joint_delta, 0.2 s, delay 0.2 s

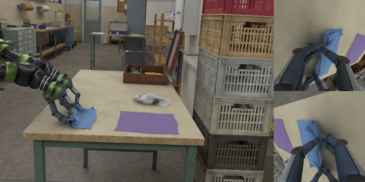R joints -36 -15 93 -66 -37 -102, 458 -63 880, 45 0 -90, -90 0 -45, 0, tips 0 -6 145, 12 8 147, -12 8 147. L joints -34 -16 94 -66 -36 -101, 456 77 880, 44 -1 -90, 90 5 44, 0, tips 0 9 145, 12 -4 146, -12 -4 147. Torso joints 785. Base. Camera 675 -1201 1286, 5 97 -25, 100 -4 5

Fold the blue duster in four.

R444479449223452780500t500513494i500488495m500490495 L444478447211457788500t500490496i500509495m500510496 B500500500
